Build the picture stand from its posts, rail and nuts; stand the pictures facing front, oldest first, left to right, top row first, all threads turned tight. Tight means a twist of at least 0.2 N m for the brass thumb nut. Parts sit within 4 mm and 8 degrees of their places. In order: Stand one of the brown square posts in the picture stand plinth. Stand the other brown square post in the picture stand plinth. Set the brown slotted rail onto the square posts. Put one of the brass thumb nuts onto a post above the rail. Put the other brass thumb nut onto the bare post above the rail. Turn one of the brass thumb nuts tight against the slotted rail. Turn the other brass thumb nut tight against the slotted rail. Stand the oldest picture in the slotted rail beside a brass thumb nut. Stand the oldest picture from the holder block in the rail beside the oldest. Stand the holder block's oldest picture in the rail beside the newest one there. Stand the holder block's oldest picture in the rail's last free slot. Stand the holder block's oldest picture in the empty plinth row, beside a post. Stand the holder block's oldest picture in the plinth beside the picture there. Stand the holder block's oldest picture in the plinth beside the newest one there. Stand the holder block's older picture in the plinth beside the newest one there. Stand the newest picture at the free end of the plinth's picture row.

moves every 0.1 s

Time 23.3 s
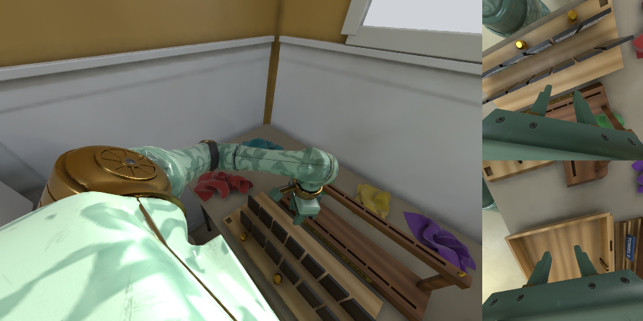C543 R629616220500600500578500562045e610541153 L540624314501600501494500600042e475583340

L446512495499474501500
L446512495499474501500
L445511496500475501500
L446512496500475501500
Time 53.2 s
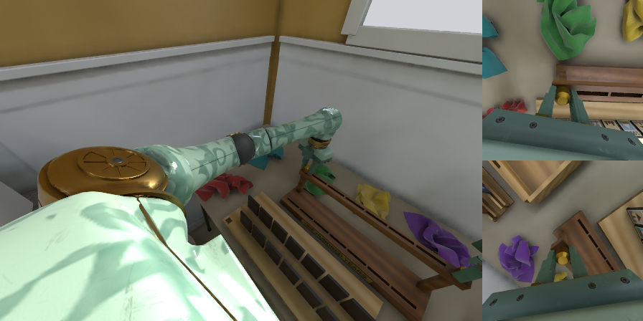C543 R632622274500600501401500487026e608555205 L565621361500600501536501407026e497575337

R499500499500557500500 L500500499499557499500
R500500499499553501510 L500500499499553499510
R500500499500534501509 L500500499499534499509
R500500500500513500500 L500500499499514500500
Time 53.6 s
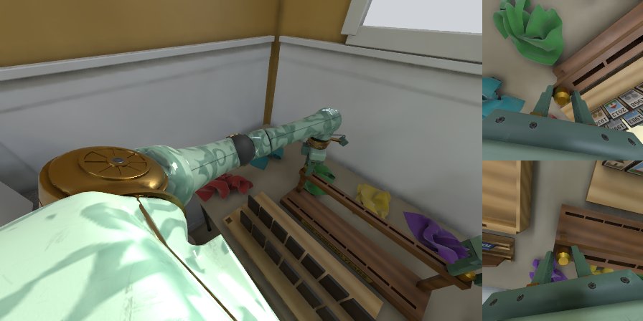C543 R632622273500600500411500546035e608557205 L565622361500600500476500403035e497575336

hold
R499499500500496500500 L500499500500496500500
R499499500500477500500 L499499500500476500500
R499499500500456500500 L499499500500456500500
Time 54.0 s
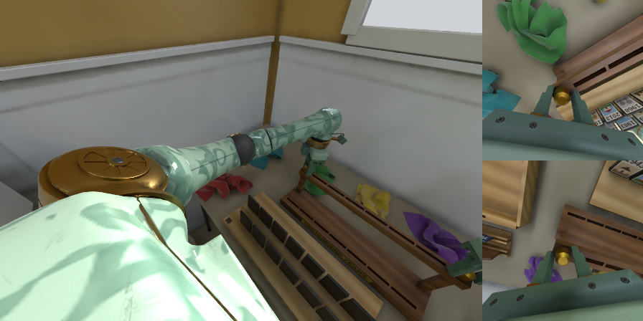C543 R632622274500600500403500526035e608557205 L565621361500600500497500400035e498575336

R500499500500445500500 L499499500500445500500
R500499500500443500500 L499500500500443500500
R500499499500443499500 L500500499500443500500
R499499499500443499500 L500499499500443500500
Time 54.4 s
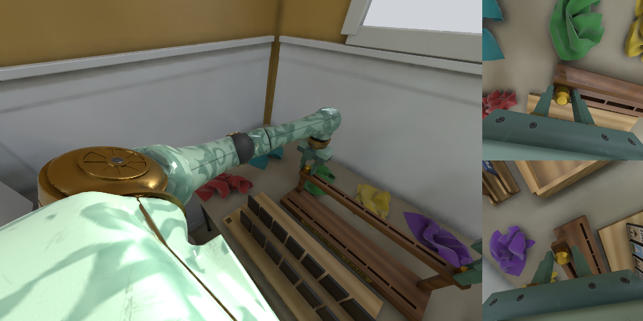C543 R632622274500600500410500456035e608554206 L565622361500600500563500423035e497575337

R499500499500443500500 L500499499500443501500
R500499500500443500500 L500499500500443501500
R500499500500444500500 L500500500500444501500
R499500500500443499500 L499499500500443500500
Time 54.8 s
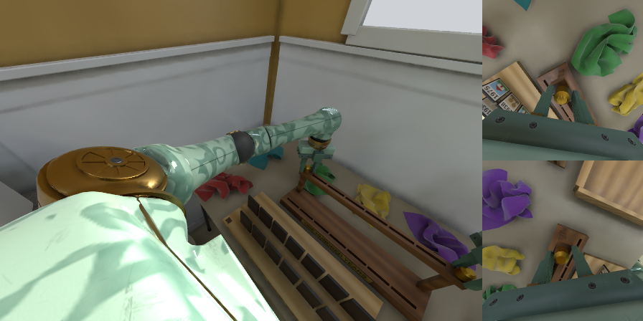C543 R632622274500600500481500402035e608552206 L566622361500600500600500504035e497574337

R499499500500443499500 L499499500500443500500
R500499500500443500500 L499499500500443501500
R500500500500443500500 L500499499500443501500
R500500500500443500500 L500500499500443501500
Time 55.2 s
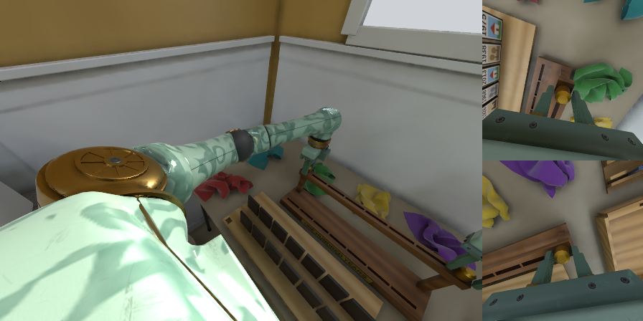C543 R632622274500600500559500419035e608550207 L566621361500600500565500576035e497573338

R500499499500443500500 L499500500500444500500
R499499499500444500500 L499499500500443500500
R499499500500444500500 L500499500500443500500
R500499500500443499500 L500499499500443501500
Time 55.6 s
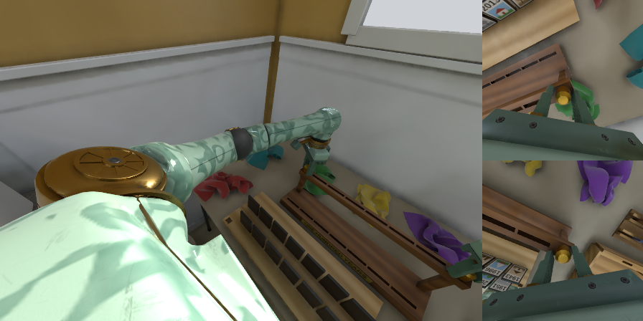C543 R632622274500600500598500478035e608548208 L566621361501600500499500600035e496572339

R500499500500443499500 L499500499500443501500
R500500499500443500500 L499499500500443500500
R499500500500443500500 L499499500500443500500e500501500
R500499500500443500500 L500500500500443500500
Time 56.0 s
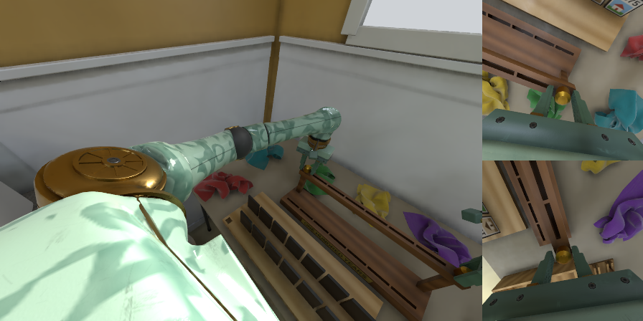C543 R632622274500600500576500565035e608546208 L565621361500600500419500559035e496571339

R499499500500443500500 L500500499500443501500
R500499500500443500500 L500499499500443501500
R499499500500443500500 L499499499500443500500
R499499499500443500500 L499500500500444500500
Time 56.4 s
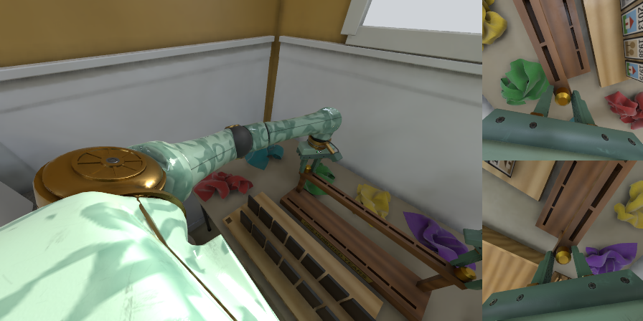C543 R632622274500600500514500599035e608545208 L565621361500600500400500491035e496570340

R499499499500443500500 L499499500500444500500
R500500499500447499500 L500499500500447500500
R500500500500466499500 L500499500500466500500
L500500499500487500500
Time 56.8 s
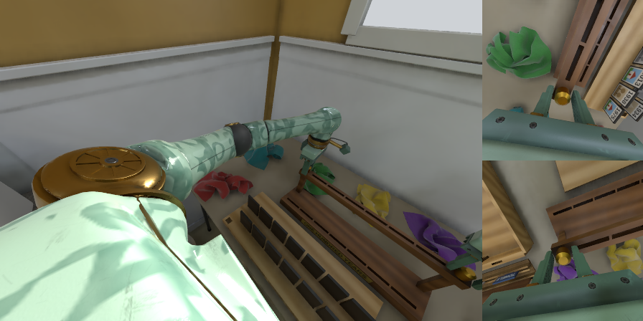C543 R632622274500600500446500584035e608544208 L565621361500600500430500428035e496569340

hold
hold
R500499500500500500465 L499499500500500500465
hold
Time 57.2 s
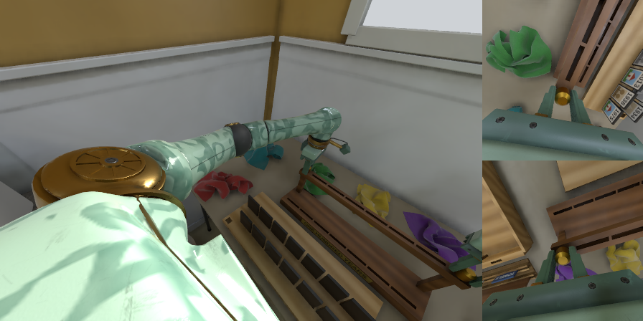C543 R632622274500600500446500584026e608544208 L565621361500600500431500428026e495569340

hold
hold
R499499499500504500500 L500499500500504500500
R499499499500523500500 L500499500500523500500
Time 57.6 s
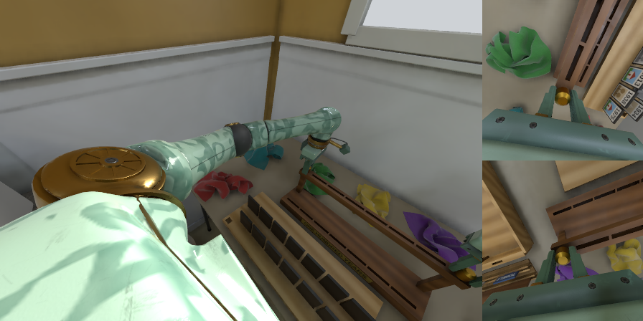C543 R632622274500600500451500587026e608544208 L565621361500600500427500432026e496569340

R500499500500544501500 L500499499501544500500
R500499500500554501500 L499499499501554499500
R499500499500556500500 L500499500500556499500
R499500499500557500500 L500499500500557499500
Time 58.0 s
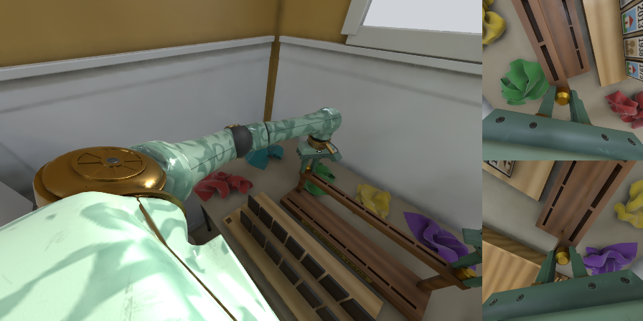C543 R632622274500600500525500597026e608545208 L565622361500600500400500502026e496570340

R500500499500557500500 L500499499500557499500
R500500499500557500500 L500499499500557499500
R499500499500557500500e501507497 L500499500499557499500
R499500499500557500500 L500499499499557499500
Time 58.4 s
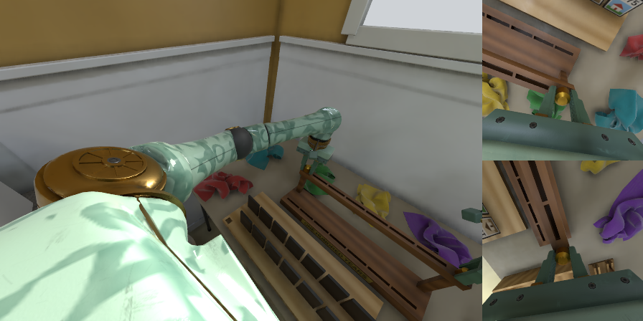C543 R632622274501600500588499548026e608546208 L565621361500600500433500575026e496571339

R500500499500557501500 L501500499500557499500
R500500499500557501500 L501500499500557499500
R499500499500557500500 L500500499499557499500
R499500499500557500500 L500500499499557499500
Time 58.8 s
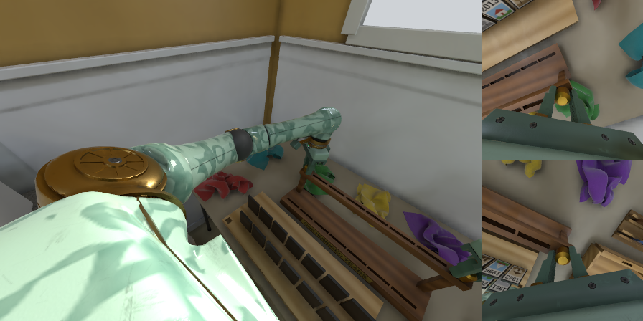C543 R632622274500600500595500468026e608548207 L565621362500600500509500600026e496572338

R499500499500557501500 L500500498499557499500
R499500499500557501500 L500500498500557500500
R499500499500557501500 L500500498500558500500
R499500499500557501500 L500500498499558500500
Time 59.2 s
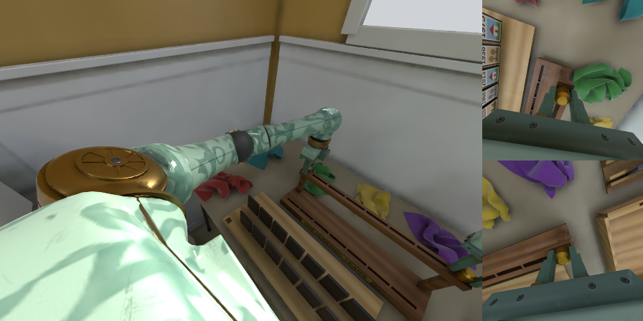C543 R632622274500600501541500409026e609550206 L565621361500600501580499560026e496573338

R499500499500557501500 L500500499499557500500
R499500499500557501500 L500500499499557500500
R499500499500556501500 L500500498499557500500
R499500499499557501500 L500500498499557500500
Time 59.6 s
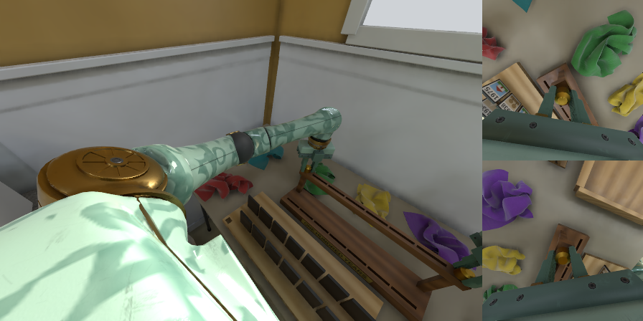C543 R632622274500600501461501408026e609552206 L565621361500600501599500483026e497574337

R499500499499557501500 L499500499499557500500
R499500499499557501500 L499500499499557500500
R499500499500557500500 L499500498499557500500
R499500499500557501500 L500500498500557500500
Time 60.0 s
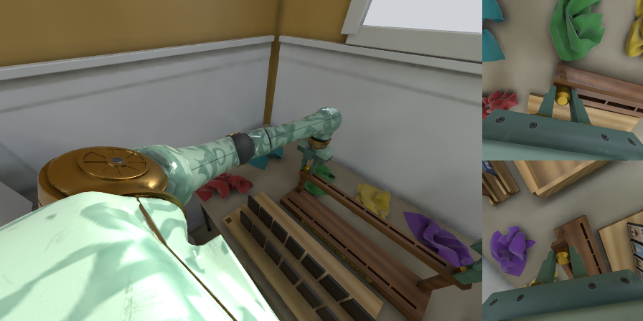C543 R632622274500600501406501466026e608554205 L565621361500600501555500416026e497575337

R499500499500557501500 L500500499499558500500
R499500499500557501500 L499500499499557500500
R499500499500553501510 L499500499499553499510
R500500499500534501509 L499500499499534499509
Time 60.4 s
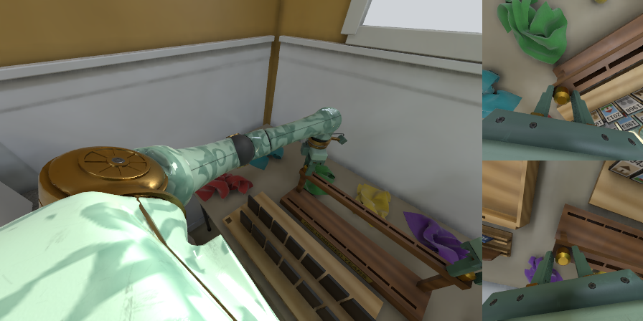C543 R632622274500600501406500535037e608557205 L565621361500600501488501401034e497575336

L499500500499514500500
R500499500500502500500
R499499500500496500500 L500500500500496500500
R499499500500477500500 L500500499500477500500
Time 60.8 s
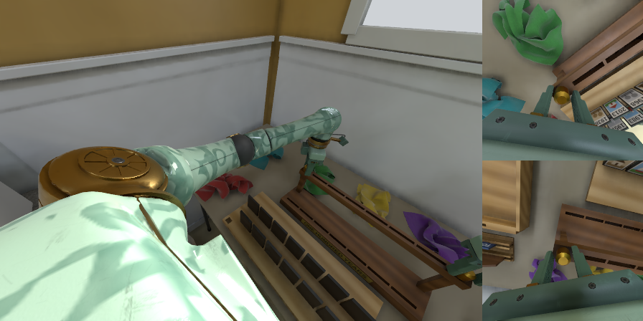C543 R632622274500600500409500541035e608557205 L565621361500600500480500402035e497575336

R500499500500457500500 L500500500500458500500
R500500500500447500500 L499501500500448501500
R499500500500445499500 L499501500500446501500
R499499500500444499500 L498501500500445501500
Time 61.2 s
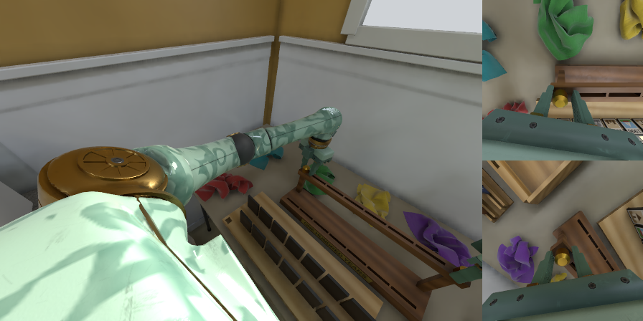C543 R632622274500600501406500467035e608555206 L566621361500600500551500414035e498575337

R500499500500444499500 L498501500500445500500
R500499500499444500500 L498501500500445500500
R500499500500444500500 L499501500500446500500
R499499500500444500500 L499501500500446501500
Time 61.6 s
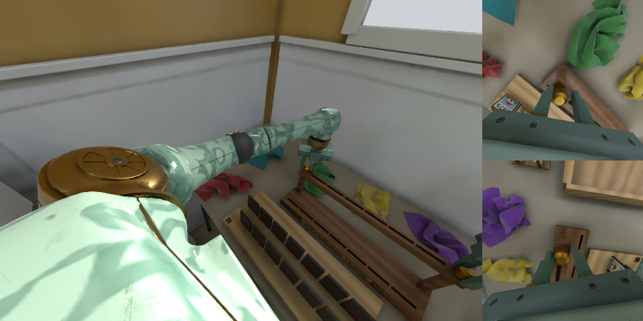C543 R632622273500600500459500409035e609552206 L566621361501600500597499476035e497574337

R499500500500444500500 L499501500500445501500
R500499500500445500500 L499501500500445501500
R500499500500445500500 L499500500500446500500
R500500500500444499500 L499500500500446500500
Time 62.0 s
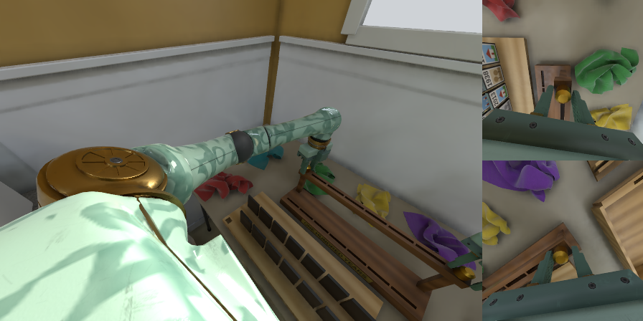C543 R632622274500600500537500407035e608550207 L565621361501600500586499552035e496573338

R499499500500444499500 L500500500500446501500
R499499500500444500500 L500500500500445501500
R500499499500445500500 L500499499500445500500
R500500500500445500500 L499499500500445500500
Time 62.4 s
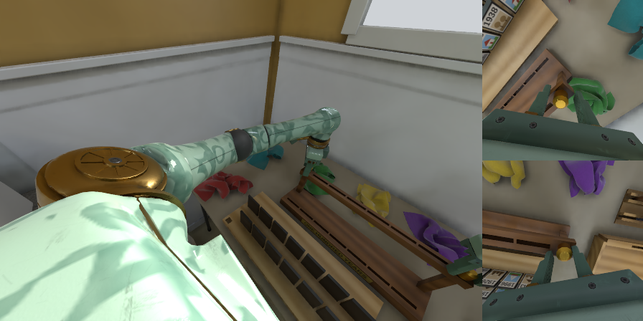C543 R632622273500600500588500453036e609548207 L565622362499600501535499594045e496573339

R500499500500444500500 L502499497499444499500
R498499501500444500500 L506499493499444499500
R498500501500444501500 L507499495500445499500
R498500502500444501500 L507499497500445498500
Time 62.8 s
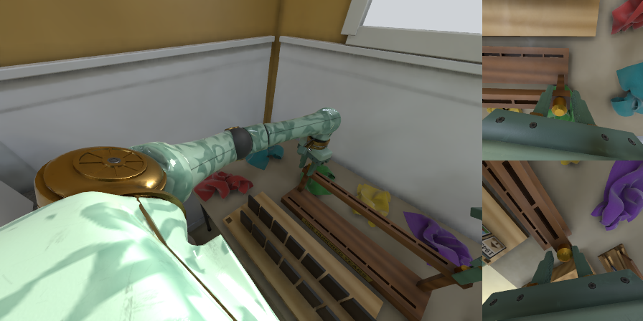C543 R633622273500600500592500540036e609546208 L564622362498600501449498586036e496572339

R498500502500444501500 L505499499500445498500
R497500501500444500500 L504499500500444498500
R499500500500444500500 L501499501500448499500
R498500500500444500500 L500499502501466499500
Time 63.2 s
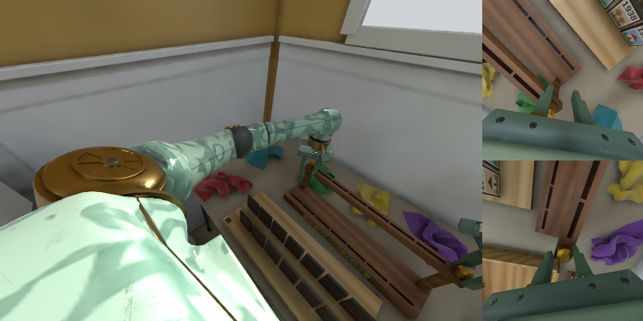C543 R632622274500600500534500594036e608545208 L565622361500600499404500529035e496571340

R498500500500448500500
R499500500500466500500
hold
R499500499499498500500
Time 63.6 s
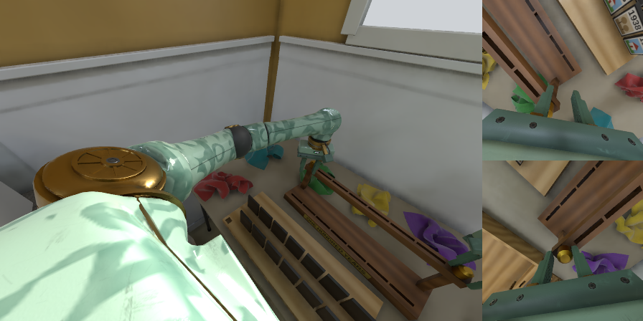C543 R632622274500600501495499600036e608544208 L565622361500600500403500525035e496570340

hold
R499500499500500500464 L500499503501499500465
hold
L500499502500500500500
